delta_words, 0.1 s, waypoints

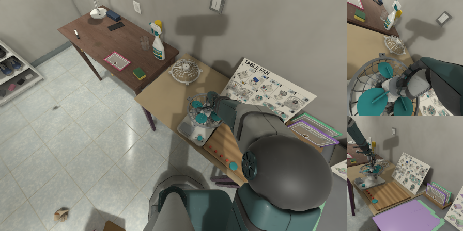R 191 678 376, 2 100 0, 11 -1 99, 23, tips 15 26 124, 21 64 125, 4 65 125. Base. Head 90 65. Camera 884, 0 91 42, 100 0 0

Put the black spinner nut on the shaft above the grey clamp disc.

R down 4 away 2 tipaway 0 close 15t501515496i499490497m501495498 B500500501 E499500
